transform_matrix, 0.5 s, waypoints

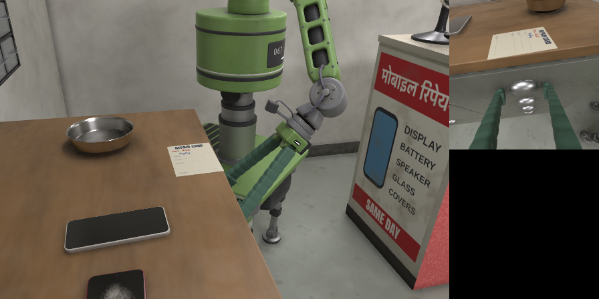R 394 -653 790, -48 -48 -73, -71 71 0, 113. Camera 765 -1295 1290, -46 76 -45, 85 53 1
matrix: -0.517 -0.707 -0.483 0.394 -0.516 0.707 -0.483 -0.653 0.683 -0.001 -0.731 0.790; gripper: 0.113

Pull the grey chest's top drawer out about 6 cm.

matrix: -0.518 -0.706 -0.483 0.391 -0.516 0.708 -0.482 -0.656 0.682 0.000 -0.731 0.786; gripper: 0.103
